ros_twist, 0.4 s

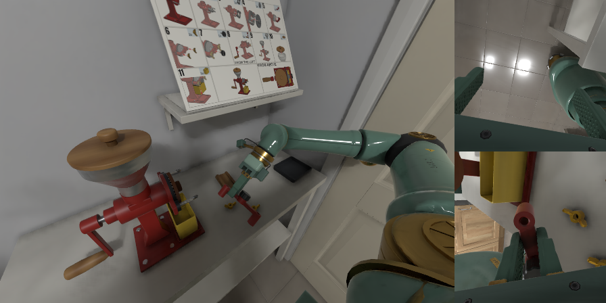R 412 -239 97, 0 73 -68, 38 -63 -68, 18. L 330 464 182, 0 0 -100, 0 -100 0, 110. Base. Head -34 34. Camera 171 -50 456, 68 -47 -56, -57 -83 0

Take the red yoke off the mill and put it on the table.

right_twist: {linear: {x: -0.016, y: -0.078, z: -0.031}, angular: {x: -0.62, y: -0.21, z: 0.24}}
right_gripper: {position: 0.000}
left_twist: {linear: {x: 0.000, y: 0.000, z: 0.000}, angular: {x: 0.00, y: 0.00, z: 0.00}}
left_gripper: {position: 0.110}
cmd_vel: {linear: {x: 0.000, y: 0.000}, angular: {z: 0.000}}
head: {pan: 0.00, tilt: 0.00}
